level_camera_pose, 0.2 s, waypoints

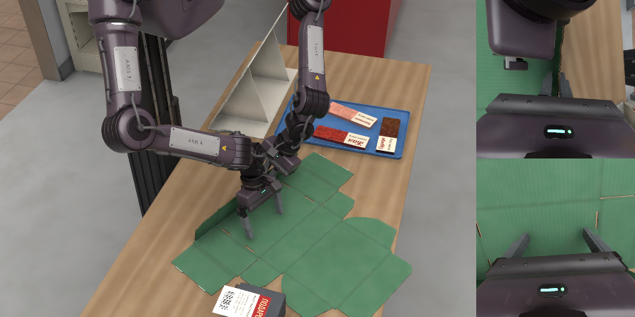R 13 1150 1044, 17 97 -20, -70 -3 -72, 110. L 15 1112 1166, -47 88 -4, -67 -33 66, 13. Base. Camera 1168, -3 66 75, 100 5 0
R503787511517597480430497428110 L504778541453588496433467566013 B500500500

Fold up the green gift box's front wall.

R502789511514596477430494429110 L504778541454589496432468566017
